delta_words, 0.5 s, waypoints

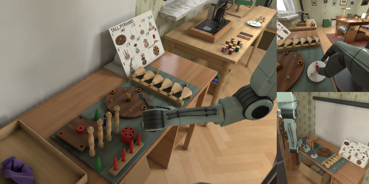R 145 745 755, -24 82 52, 91 -1 43, 15, tips 20 32 149, 21 80 150, 8 52 90, -14 48 80. Base. Camera 821, 5 62 78, 100 -8 0

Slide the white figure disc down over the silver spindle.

R left 8 down 24 away 12 tipaway 0 close 2t500502500i500498500m499500500r500500500 B500500500
